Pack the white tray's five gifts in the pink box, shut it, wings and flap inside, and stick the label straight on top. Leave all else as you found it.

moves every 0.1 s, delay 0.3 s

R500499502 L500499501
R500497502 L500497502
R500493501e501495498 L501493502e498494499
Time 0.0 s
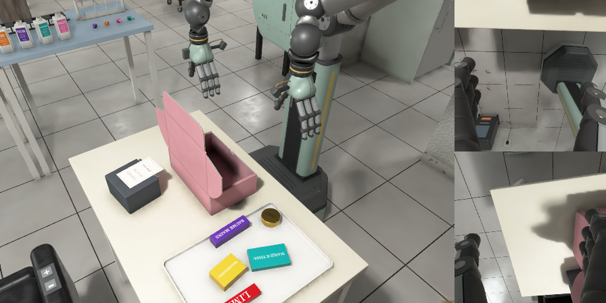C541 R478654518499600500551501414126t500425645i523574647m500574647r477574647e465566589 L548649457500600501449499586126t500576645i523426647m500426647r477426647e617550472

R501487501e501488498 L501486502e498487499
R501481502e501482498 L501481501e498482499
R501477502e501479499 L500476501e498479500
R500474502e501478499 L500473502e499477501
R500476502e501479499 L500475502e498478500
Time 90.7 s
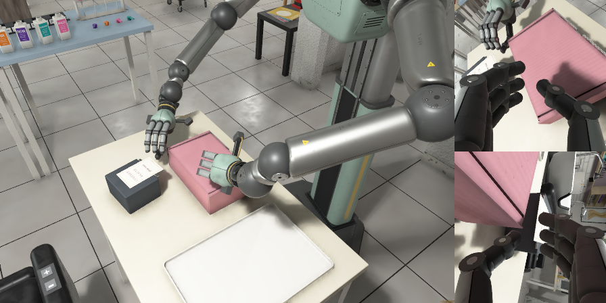C541 R445681459488533407496406467022t500480645i523519647m500519646r477519647e499621579 L491662422460553575586549511014t500517644i523485646m500486647r477484646e590589377

L500499502500501500500t500504502i500499501m500499501r500499501
Lt500501501i500500501m500501500
L501499501t500494498i500504499m500504499r500504499
R501499499t500501500 Lt500501501i500501500m500499500r500500501
R502499494i500499500m500499500r500499500 Lt500501501r500501500
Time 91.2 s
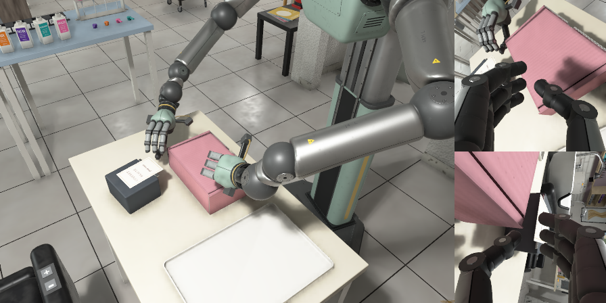C541 R444681459488534407496406467022t500480645i523519647m500519646r477519647e499621579 L493661420462554575584554505010t500515644i523486646m500487647r477485646e592587376

R502498487t500503500i500497500m500498500r500497500
R501498480t500501500i500499500m500500501r500499500 Li500499500
R499499478t500504499i500498500m500498500r500498500 Li500499500
R499499482t500502500i500498500r500498500
R500499488i500499500r500499500
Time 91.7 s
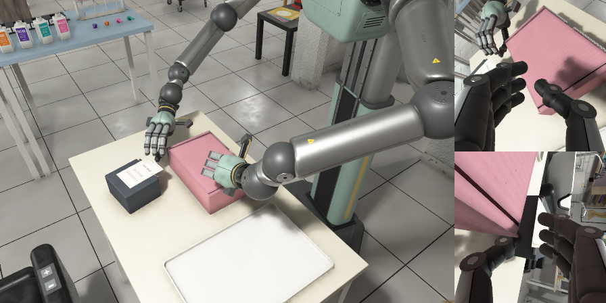C541 R445681455488533406496406467020t500481645i523518647m500518646r477518647e499621576 L493661420462554575584554505010t500515645i523488646m500487647r477486647e592587376

Rt500504499i500498499m500497499r500498499
Rt500500501i500499500m500498500r500499500
Rt500499500
R500499501t500501500i500498500m500499500r500498500
Rt500505500i500496500m500496500r500495500
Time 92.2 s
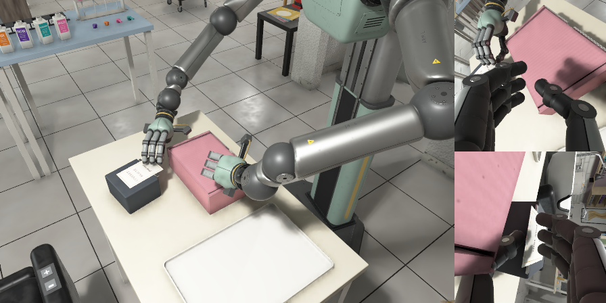C541 R444681447488534407496406467014t500484644i523516646m500516646r477516646e498621567 L493661419462554575584554505011t500515645i523487646m500487647r477487646e592587376

Rt500505500i500496500m500495500
Rt500504500i500496500r500495500
Rt500505500i500496500m500495500r500495500
Rt500505500i500495500m500495500r500495500
Rm500495500r500495500
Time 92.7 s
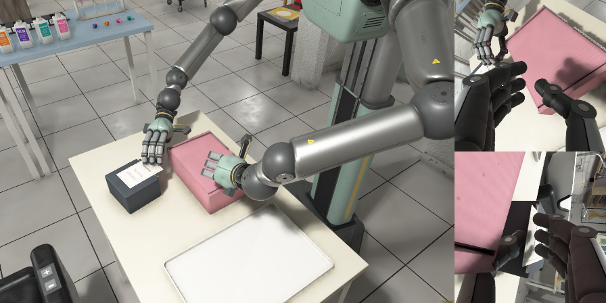C541 R444681447488534407496406467007t500488645i523512646m500512646r477511646e498621567 L493661419462554575584554505011t500515645i523487646m500487647r477487646e592587376

Rt500504500i500495500m500495500r500498500
Rt500502499i500499499m500499499
Rt500505498i500499499m500498499r500498499
Rt500505497
Rt500506498i500498500m500496499r500496499
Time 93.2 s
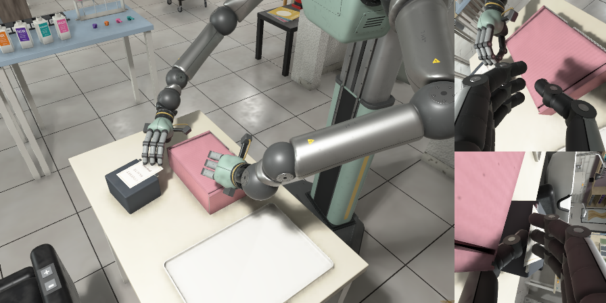C541 R444681448488534407496406467000t500491646i523508647m500508647r477508647e498621567 L493661420462554575584554505011t500515645i523487646m500487647r477487646e592587376

hold
Rt500505498i500497499
Rr500496498
R501497501
R501491501
R503484503499500499500r500497499
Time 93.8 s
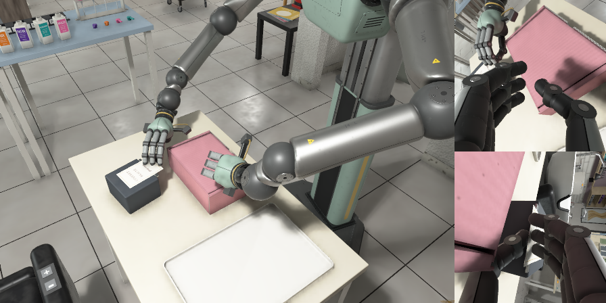C541 R444681448488533407496406467000t500492645i523508647m500508647r477507647e498621567 L493661420462554575584554505011t500515645i523487646m500487647r477487646e592587376

R504477505497500498500
R506470507495501497500
R507463508492502494500
R511462508491502493500
R517464508491502493500e506503523
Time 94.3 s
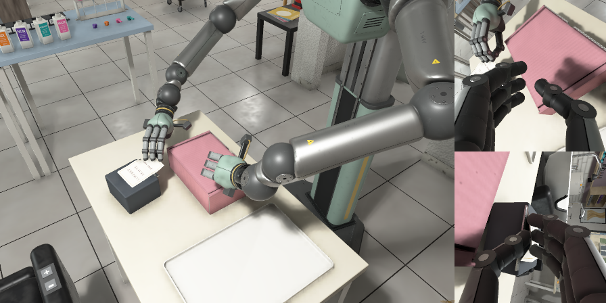C541 R445675448488532406494405468000t500493645i523506646m500507647r477504646e498620571 L493661419462554575584554505011t500515645i523487646m500487647r477487646e592587376

R529471507493503494500
R543484506496504496500
R552493504498504498500
R556497503500505499500
R555499503500505499500e524514515
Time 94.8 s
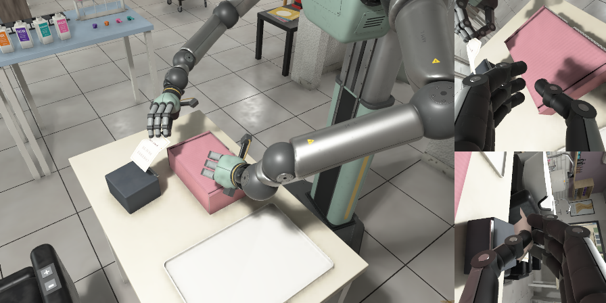C541 R453657452487520403482403482000t500493644i523506646m500508647r477504646e502622585 L493661420462554575584554505011t500515645i523487646m500487647r477487646e592587376

R554500503500504499500
R545499504500504500500
R533499503500503500500
R519499502500502500500
R509500501
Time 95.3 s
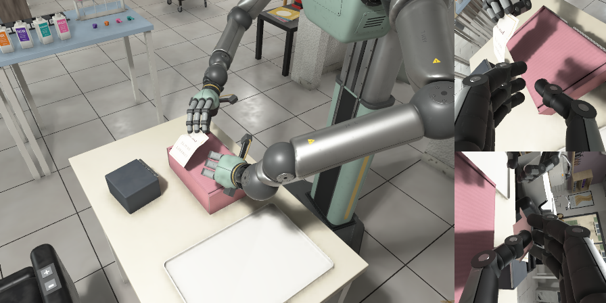C541 R482655453479520404478404484000t500493644i523506646m500508647r477504646e515630595 L493661420462554575584554505011t500515645i523487646m500487647r477487646e591587376

hold
hold
Rt500503499m500496498
R500501502
R500505503499500499500
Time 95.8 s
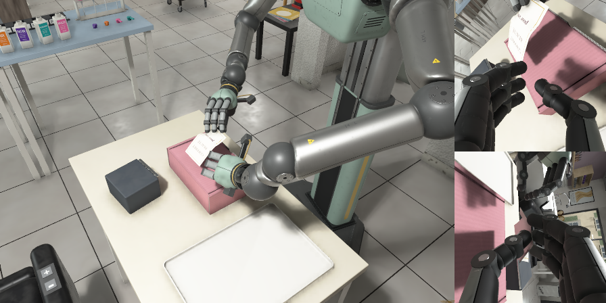C541 R492656453476521405478404485000t500493644i523506646m500508647r477504646e521633597 L493661420462554575584554505011t500515645i523487646m500487647r477487646e591587376

R500510503498501498500 L499500504499500499500
R500515504497502498500 L493503512495501498500
R501517504497503498500 L487506521491502496500
R501516503498502498500 L481509530488502495500
R502513503501501497500 L477511536485503494500e462502509
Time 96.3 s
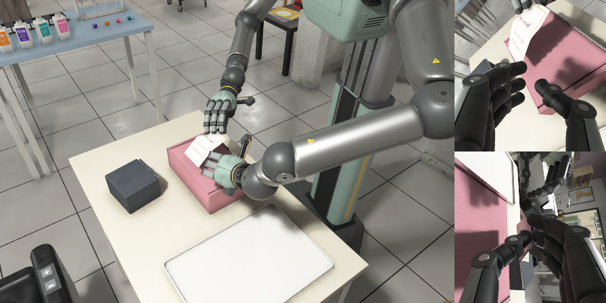C541 R491658453476520405476404486000t500493645i523506646m500508647r477504646e522634597 L493661420462555575585553504011t500515645i523487646m500487647r477487646e591587376

R503511504505500493500 L476511537484503494500e456501512
R505511504507500489500 L477511535485503494500
R504510504508500488500 L482512531487503494500
R505510503508500488500 L487512524490502496500
R503507503507500491500 L495512513495501498500
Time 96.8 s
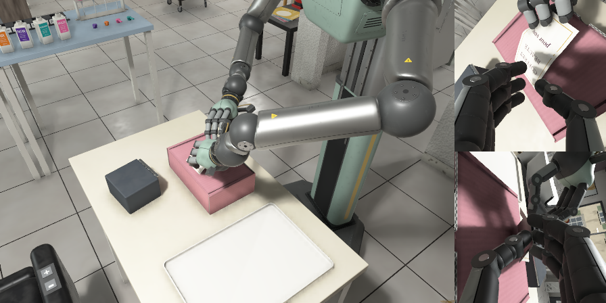C541 R492666455475522406469406486000t500493645i523506646m500508647r477504646e525636596 L483667435471573561589545489011t500515645i523487646m500486647r477487646e575588380

R502505502505500494500e491496498 L501513506498500499500
L503512502
R501500500t500501500m500497499 L502510501
Rt500501500m500499500 L501505501
Rt500499500i500501500m500501500r500501500
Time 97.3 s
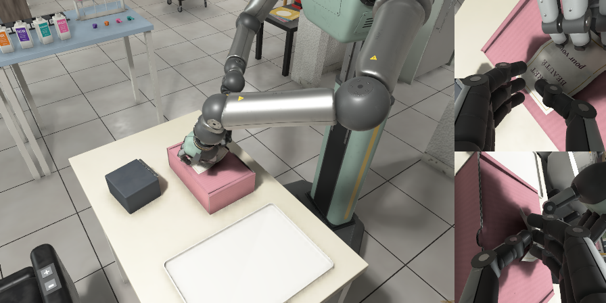C541 R493672456480538410452416475000t500493645i523506646m500508647r477504646e522634596 L477674445478583551591537480011t500515645i523487646m500486647r477487646e562591387

Lt500503501
Rt500499500i500502500m500501500r500502500 Lt500504501
Rt500498500i500502500m500502500r500502500 Lt500504502r500499501
Rt500495500i500505500m500505500r500505500 Lt500505502
Rt500490500i500509501m500507500r500509501
